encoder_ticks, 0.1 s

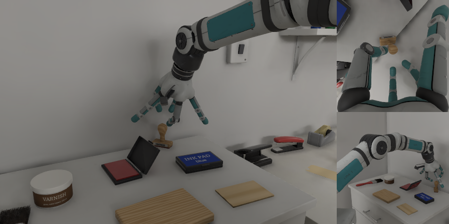R joints -51 54 50 -2 47 19, 593 643 974, 33 36 -87, 76 45 47, 49, tips 0 -32 146, 107 -35 134, 19 26 146, -19 27 146, -111 -36 131. Torso joints 608. Camera -162 411 1202, 92 28 -27, 29 -96 0
1471,2657,2620,2027,2582,2266,49,0,-32,146,107,-35,134,19,26,146,-19,27,146,-111,-36,131,608

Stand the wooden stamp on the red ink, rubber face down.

1472,2688,2589,2028,2583,2265,48,0,-32,146,113,-36,129,18,25,146,-19,27,146,-113,-37,129,608
